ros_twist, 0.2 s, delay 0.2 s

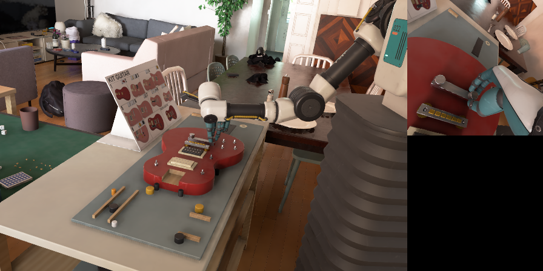R 472 -327 78, 0 0 -100, -46 -89 0, 15, tips 13 32 125, 24 61 125, 5 62 124, -10 43 56, -22 41 51. Base. Camera 607 865 604, -8 -91 -40, -100 5 9

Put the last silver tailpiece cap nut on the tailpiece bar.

twist: {linear: {x: -0.004, y: -0.003, z: 0.004}, angular: {x: -0.03, y: -0.02, z: 2.15}}
gripper: {position: 0.027}
thumb: {thumb_x: 0.003, thumb_y: 0.007, thumb_z: 0.003}
index: {index_x: 0.000, index_y: 0.004, index_z: 0.004}
middle: {middle_x: 0.005, middle_y: -0.004, middle_z: 0.005}
ring: {ring_x: 0.000, ring_y: -0.008, ring_z: 0.018}
little: {little_x: 0.000, little_y: -0.002, little_z: 0.012}
cmd_vel: {linear: {x: 0.000, y: 0.000}, angular: {z: 0.00}}
